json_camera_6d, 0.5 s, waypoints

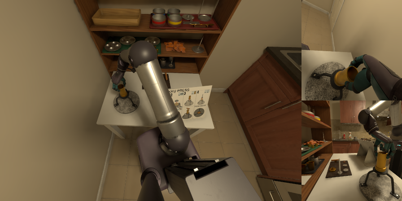R -229 -100 778, 0 52 85, -68 63 -38, 43, tips 15 18 124, 24 75 125, 6 75 125, -10 40 62, -21 40 56. Base. Camera 835, 0 -52 -86
{"arm": {"position": [-0.229, -0.100, 0.778], "rotation": [0.737, 0.576, -0.352, -0.675, 0.629, -0.384], "gripper": 0.043, "thumb": [0.015, 0.018, 0.124], "index": [0.024, 0.075, 0.125], "middle": [0.006, 0.075, 0.125], "ring": [-0.010, 0.040, 0.062], "little": [-0.021, 0.040, 0.056]}, "base": [0.000, 0.000, 0.000]}

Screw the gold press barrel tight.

{"arm": {"position": [-0.229, -0.099, 0.778], "rotation": [-0.158, 0.844, -0.513, -0.988, -0.133, 0.085], "gripper": 0.028, "thumb": [0.016, 0.040, 0.119], "index": [0.023, 0.064, 0.123], "middle": [0.006, 0.062, 0.122], "ring": [-0.010, 0.041, 0.058], "little": [-0.021, 0.041, 0.052]}, "base": [0.000, 0.000, 0.000]}
